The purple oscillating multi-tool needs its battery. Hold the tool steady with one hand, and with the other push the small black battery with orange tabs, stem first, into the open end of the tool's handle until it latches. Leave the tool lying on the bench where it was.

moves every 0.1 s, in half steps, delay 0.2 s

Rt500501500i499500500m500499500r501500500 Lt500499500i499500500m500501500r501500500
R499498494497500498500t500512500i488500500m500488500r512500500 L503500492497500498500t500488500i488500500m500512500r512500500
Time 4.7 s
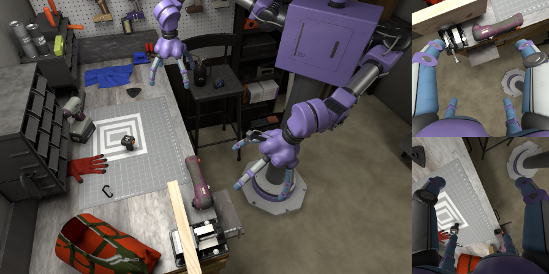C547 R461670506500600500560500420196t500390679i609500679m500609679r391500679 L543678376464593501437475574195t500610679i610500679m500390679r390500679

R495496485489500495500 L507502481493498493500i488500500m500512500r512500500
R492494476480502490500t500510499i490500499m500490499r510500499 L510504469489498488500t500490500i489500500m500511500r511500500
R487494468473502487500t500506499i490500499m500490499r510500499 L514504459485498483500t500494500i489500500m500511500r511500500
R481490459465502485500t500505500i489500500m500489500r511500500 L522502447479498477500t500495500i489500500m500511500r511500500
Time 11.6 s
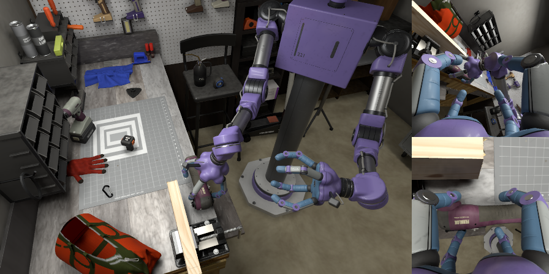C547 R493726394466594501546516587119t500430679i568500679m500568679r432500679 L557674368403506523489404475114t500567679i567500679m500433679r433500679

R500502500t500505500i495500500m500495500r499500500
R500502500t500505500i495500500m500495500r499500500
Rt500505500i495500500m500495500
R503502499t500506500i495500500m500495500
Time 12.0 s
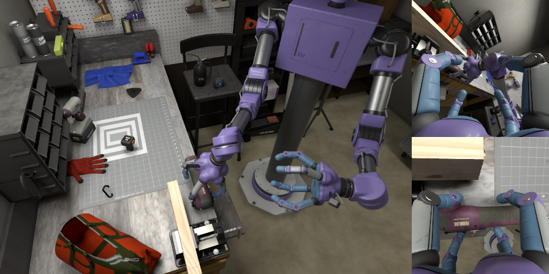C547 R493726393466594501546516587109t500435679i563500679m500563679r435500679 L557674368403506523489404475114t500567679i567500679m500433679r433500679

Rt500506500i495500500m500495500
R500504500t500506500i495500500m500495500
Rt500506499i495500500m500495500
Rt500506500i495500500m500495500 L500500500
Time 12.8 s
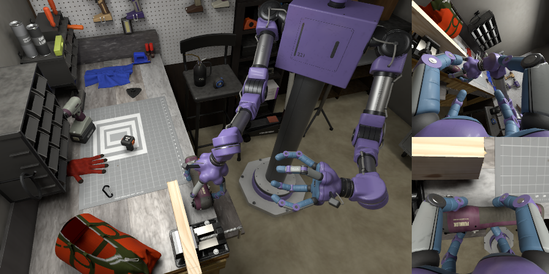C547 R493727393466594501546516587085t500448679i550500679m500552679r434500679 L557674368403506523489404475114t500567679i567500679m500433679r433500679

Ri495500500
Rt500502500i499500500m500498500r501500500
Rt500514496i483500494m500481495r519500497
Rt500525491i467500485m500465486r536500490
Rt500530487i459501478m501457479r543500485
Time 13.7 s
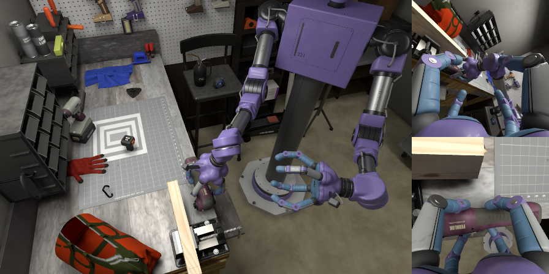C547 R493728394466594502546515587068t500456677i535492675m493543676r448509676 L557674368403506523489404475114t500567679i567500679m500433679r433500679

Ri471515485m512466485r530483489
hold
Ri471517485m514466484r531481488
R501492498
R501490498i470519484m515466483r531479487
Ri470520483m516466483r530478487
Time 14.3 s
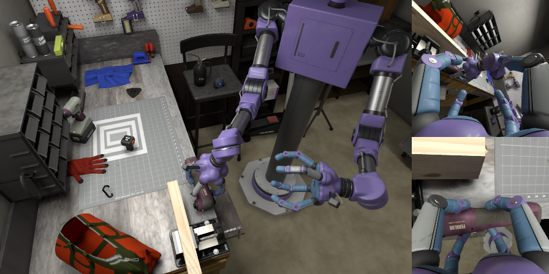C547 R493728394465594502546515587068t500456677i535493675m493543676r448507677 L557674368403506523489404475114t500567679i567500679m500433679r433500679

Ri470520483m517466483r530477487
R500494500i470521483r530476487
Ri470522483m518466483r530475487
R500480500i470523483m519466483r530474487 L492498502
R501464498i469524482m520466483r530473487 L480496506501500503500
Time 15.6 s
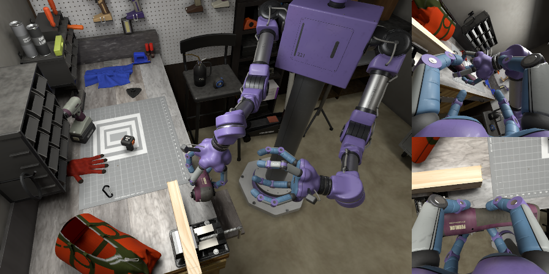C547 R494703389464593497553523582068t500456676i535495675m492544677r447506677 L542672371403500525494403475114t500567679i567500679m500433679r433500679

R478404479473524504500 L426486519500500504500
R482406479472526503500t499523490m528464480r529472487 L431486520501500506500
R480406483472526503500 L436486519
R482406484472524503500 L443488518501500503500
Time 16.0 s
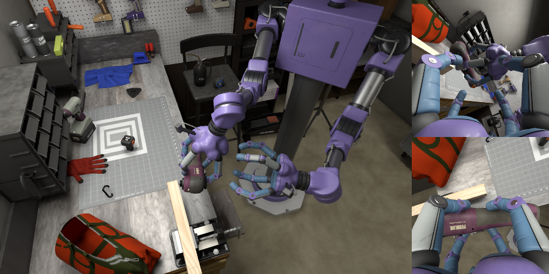C547 R488681384460591487566538565069t500456677i535495675m492544677r447507677 L524668375404495526498403474114t500567679i567500679m500433679r433500679

R484412485475522503500 L452488517
R486422489479520503500 L461492513
R488438492483514501500 L470492510
R493454493487510501500 L476494508502500501500
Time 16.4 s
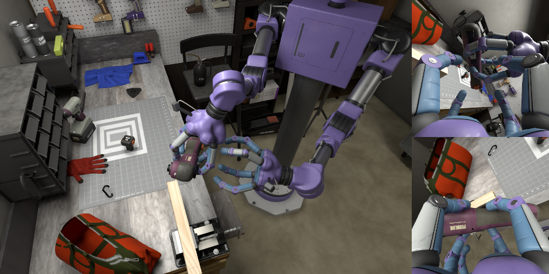C547 R484663380455587478575550544069t500456677i535495675m492544677r447507677 L512666379404493526500404474114t500567679i567500679m500433679r433500679

R495470497492506502500 L484496506
hold
R502492501
hold
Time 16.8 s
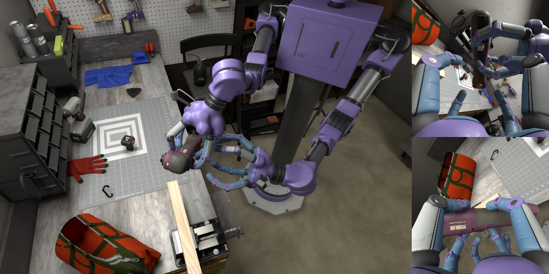C547 R482656378453585474577553535069t500456677i535496675m492544677r447507677 L508665381404492526500404473114t500567679i567500679m500433679r433500679

Rt499523490r530472487
hold
R502496501
R503498502
Rt499523490
Rt499523490r531472486
Rt499523490
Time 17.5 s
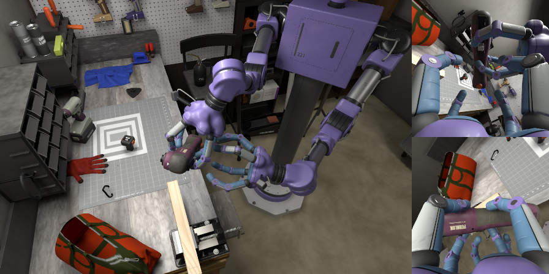C547 R482656379453584474577553535069t500456677i535496675m492544677r447507677 L508665381404493526500404473114t500567679i567500679m500433679r433500679

Rt499523490
Rt499523490 L496500502499498502500t500495500i495500500m500505500r505500500
Rt499523490 L483498504497496501500
Rt499523490 L470496507497496501500t500495500i495500500m500505500r505500500
Rt499523490 L457492508497496501500t500495500i495500500m500505500r505500500
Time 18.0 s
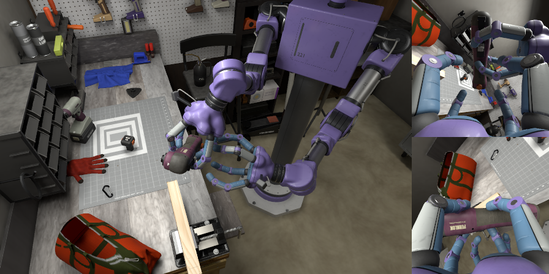C547 R483656379453584474577553535069t500456677i535495675m492544677r447507677 L507665381404492525501404474110t500564679i565500679m500435679r435500679

Rt499523490 L452494508t500495500i495500500m500505500r505500500
Rt499523490 L450492508500496500500t500495500i495500500m500505500r505500500
Rt498523490 L450492508t500495500i495500500m500505500r505500500
Rt498523490 L451494507t500495500i495500500m500505500r505500500
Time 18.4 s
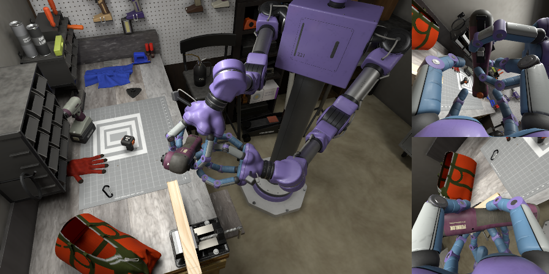C547 R483656379453584474577553535069t500456677i535495675m492544677r447507677 L498664382403492523502403475098t500558679i559500679m500441679r441500679

Rt498523490 L455494507t500495500i495500500m500505500r505500500
Rt498523490 L463494505t500495500i495500500m500505500r505500500
Rt498523490 L475494503t500495500i495500500m500505500r505500500
Rt498523490 L487498501t500499500i495500500m500505500r505500500
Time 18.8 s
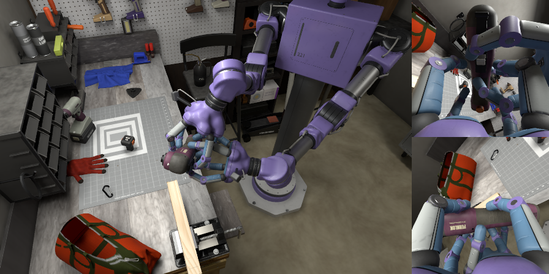C547 R483656379453584474577553535069t500456677i535495675m492544677r447507677 L488662384403492523502403475085t500552679i553500679m500447679r447500679

Rt498523490 Lt500501500i495500500m500505500r505500500
Rt498523490 Li495500500m500505500r505500500
Rt498523490r532472486 Li495500500m500505500r505500500
Rt498523490 Li495500500m500501500r500500499
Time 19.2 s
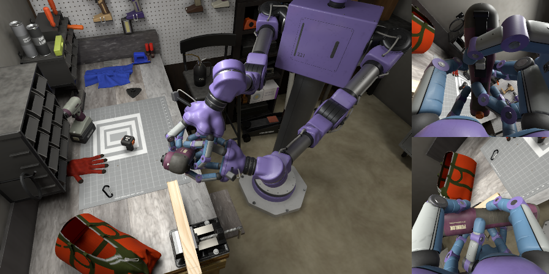C547 R483656379453584474577553535069t500456677i535495675m492544677r447507677 L485662384403492522502403475078t500550679i548500679m500452679r452500679

Rt498523490 Lt500490497i488500495m500513495r514500495
R502494501t498523490 Lt500478493i473501488m500528488r530499488
Rt498523490 Lt500469487i460501479m499541479r543499479
Rt498523490 Lt500471487i464504481m496539480r539497480
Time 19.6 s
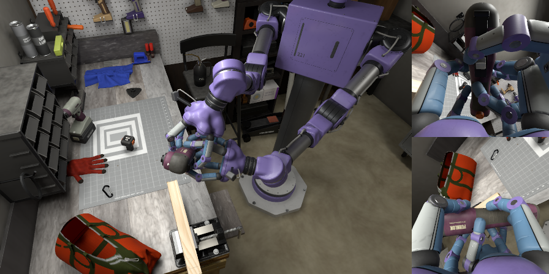C547 R483656379453584474577553535069t500456677i535496675m492544677r447507677 L485662384403492522502403475075t500550679i544499679m500455679r454501678

Rt498523490r532472485 L502500501500500500500i464507481m492535481r534493482
R499496502t499514495i480515491m513473488r521482493 Li465510482m491534482r532490483
Rt500502499i497503499m503496499r504497499 Li465511482m490534482
Rt500498500i502500500m500502500r499500500 L501500498i465512481r532489483
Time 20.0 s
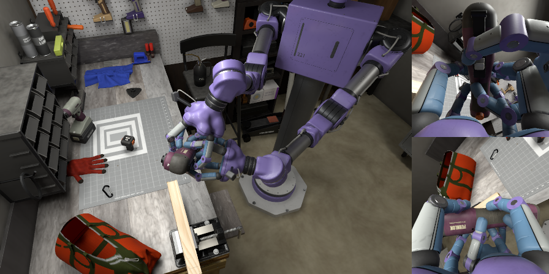C547 R483656379453585475577553535069t500456677i535496675m492544677r447507677 L485662384403492522502403476063t500544677i539494676m506461676r463506676

Rt500496500i504500500m501503500r497499500
Rt500491500i513501501m503508500r493496500 Li465514482m489535482r532487483
Rt500479502i527503503m505519501r482495501
Rt500483502i524503503m506522501r481494501 Li465516481m488535481r532485482
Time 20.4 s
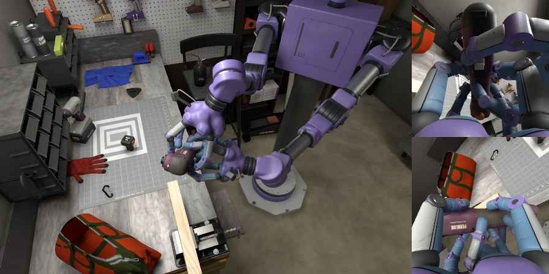C547 R482656379453584475577554535077t500453677i538495676m491549677r442510677 L485662384403493522502403475063t500544677i539494676m505461676r462506676

Ri516503501m506513501r482493500
Ri507502500m504503500r490491499 Li465519480m488535481r533483482
Rm502498500r503494500
Ri502501500m501498500r511498501 Li465522481m487536481r533481482
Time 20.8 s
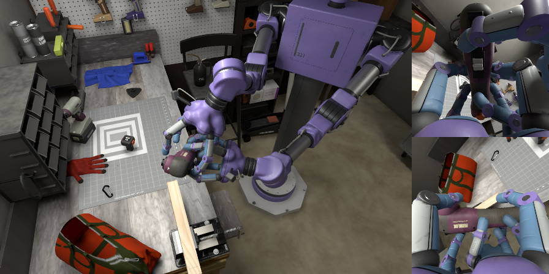C547 R482655379453584474577554535115t500434679i564499679m498569678r422503678 L485663384403493522501403474062t500542676i539493676m504461677r462506676

Rr513501501
Rr510501500 Li465523480r533480481
Rr509500500 Li465524480m486536480r533479481
Rr509500500
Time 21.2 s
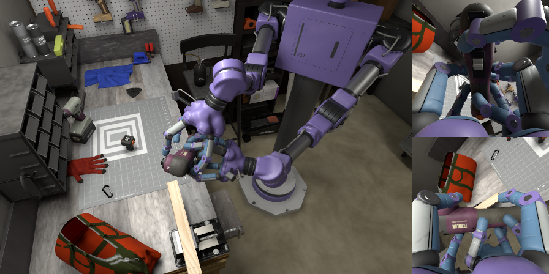C547 R483656379453584474577554535113t500434679i566500678m500567678r428500679 L485662384403492522502403474062t500542676i539493676m504461677r462505676

Lt501477489i465526479m485536480r533477480
R503494502r508500499
R512480508r508500499 Lt501477489i465527479m484536480r533476480
R523464512 L503496499
R535448515r509499499 Lt501477489m483536480r533475480
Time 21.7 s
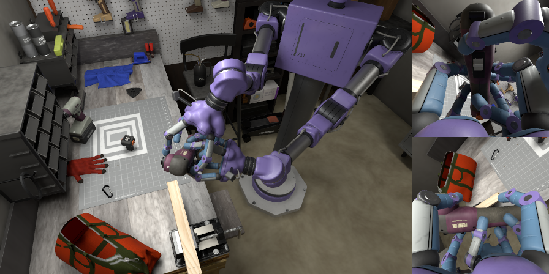C547 R483656379453584474577554535113t500434679i566500678m500567679r432500679 L485662384403492522502403475062t500542676i539494676m505460677r462505676

R541440517500502500500
R542434520502502501500r500499500
R530432524506504506500r495500500 Lt501477490m482536480
R508436529510508514500
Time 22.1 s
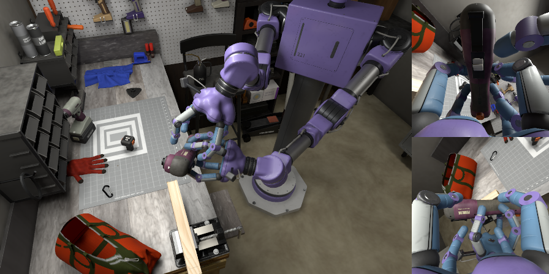C547 R489646381453584474577554534113t500434679i566500678m500567679r439500678 L485662384403492522502403474062t500542676i539493676m504460677r462505676

R483440534517512522500
R462444542522516528500 Lt501477489m481537479
R448448548527520532500 Lt501477489
R441452555531522534500 Lt501477490m480537479
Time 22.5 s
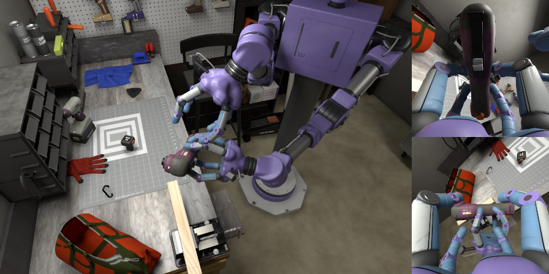C547 R491633388443580482573559534113t500434679i566500678m500567679r435500678 L485662384403492522502403474062t500542676i539493676m504460677r462505676

R439454558532522535500
R441458562532522535500
R445462564533522533500 Lt501477490m479537479
R448468567535522531500 Lt501477490i466527480
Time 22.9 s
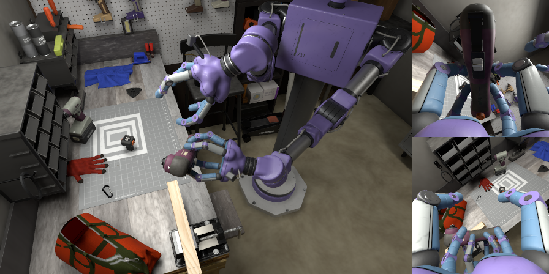C547 R476621401423563511562569538113t500434679i566500678m500567679r435500678 L485662384403492522502403474062t500542676i539493676m504460677r462505676

R451472566536524530500 Lt501477490
R454474565537524528500 Lt501477490m479537479
R458476566538524526500 Lt501477490m478537479
R461478565538526526500 Lt501477489m478537478
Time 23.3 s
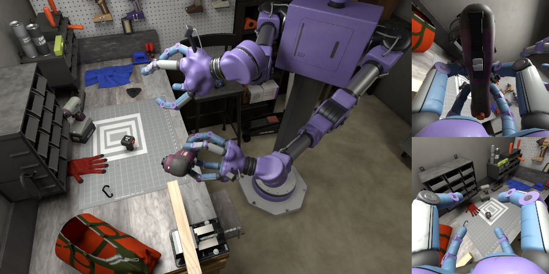C547 R465613416416539537553571546113t500434679i566500678m500567679r435500678 L485662384403492522502403474062t500542676i539493676m504460677r462505676

R465484563536526525500 Lt501477489
R468486562536526525500 Lt501477489m478537478
R471488560537528524500 Lt501477489m477537478
R475488558537528524500 Lt501478489r534475480
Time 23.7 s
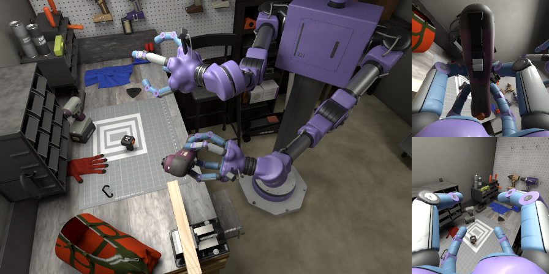C547 R457607431420511559550566556113t500434679i566500678m500567679r435500678 L485662384403492522502403474062t500541676i539493676m503460677r462505676

R478492553537528524500 Lt501478489
R481494552536526525500 Lt501478490
R483496549537526524500 Lt501478490
R487500544537526524500 Lt502478490
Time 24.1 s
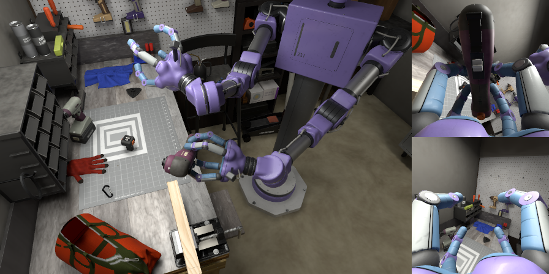C547 R452604443434480572551559563113t500434679i566500678m500567679r435500678 L485662384403492522502403474062t500541676i538492676m503460677r462505676

R490502539537526524500 Lt502478490
R492504535537526524500 Lt502478490
R493504533537526524500 Lt502478490
R493508529537526524500 Lt502478490
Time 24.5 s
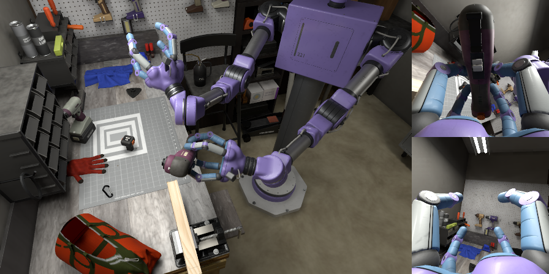C547 R450603452454450573554550568113t500434679i566500678m500567679r435500678 L485662384403492522502403474062t500541676i538492676m503459677r462505676

R497512524539524525500 Lt502478490
R499514521539524525500 Lt502478490
R501516517539524525500 Lt502478490
R500518514537524524500 Lt502478490
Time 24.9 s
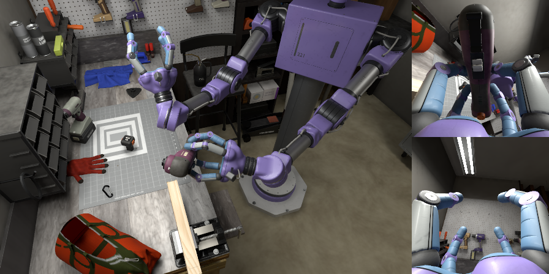C547 R450604457477425562558540571113t500434679i566500678m500567679r435500678 L485662384403492522502403474062t500541676i538492676m503459677r462505676

R500520512538522522500 Lt502478490
R501522510540522523500 Lt502478490
R502526508539522525500 Lt502478490
R500530504539524525500 Lt502478490
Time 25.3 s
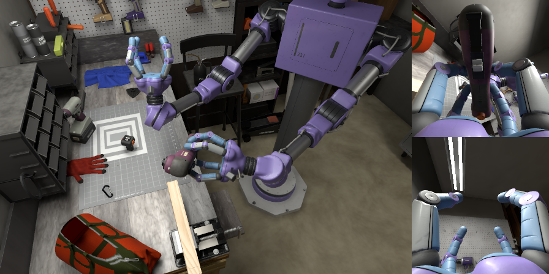C547 R451607459500408540564531571113t500434679i566500678m500567679r435500678 L485662384403492522502403474062t500541676i538492676m503459677r462505676

R498530503539524525500 Lt502478490
R498532503539524525500 Lt502478490
R498534503537524524500 Lt502478490
R496536502536524525500 Lt502478490
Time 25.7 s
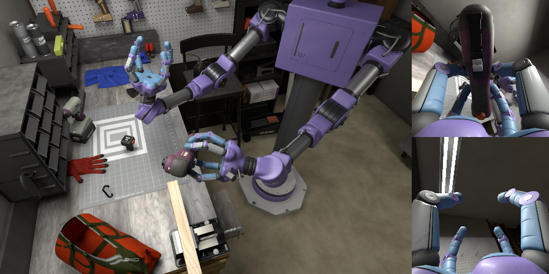C547 R451613459522403510571523567113t500434679i566500678m500567679r435500678 L485662384403492522502403474062t500541676i538492676m503459677r462505676

R494538501536524525500 Lt502478490
R493540503537524528500 Lt502478490
R493540503537524528500 Lt502478490i466528480
R491542504534524529500 Lt502478490
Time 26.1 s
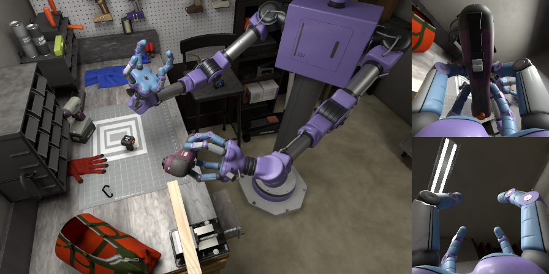C547 R451621458536408483578519560113t500434679i566500678m500567679r435500678 L485662384403492522502403474062t500541676i538492676m503459677r462505676

R491542504534524529500 Lt502478490
R489544502535522531500 Lt502478490
R489544502533522533500 Lt502478490
R487546501533522533500 Lt502478490
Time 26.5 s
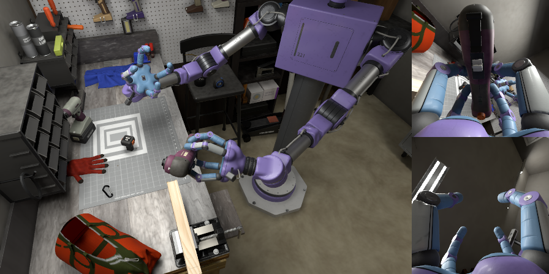C547 R450632457549428450584522550113t500434679i566500678m500567679r435500678 L485662384403492522502403474062t500541676i538492676m502459677r462505676

R486548503533520533500 Lt502478490m478538477
R485550502532518535500 Lt502478490
R485550502532518535500 Lt502478490
R485552502532518535500 Lt502478490
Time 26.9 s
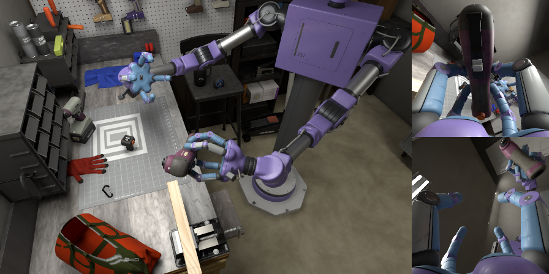C547 R447643457554456428584532544113t500434679i566500678m500567679r435500678 L485662384403492522502403474062t500541676i538492676m502459677r461505676

R482554503531516536500 Lt502478490
R481552500531516536500 Lt502478490
R479554499533516538500 Lt502478490
R478554500533514538500 Lt502478490
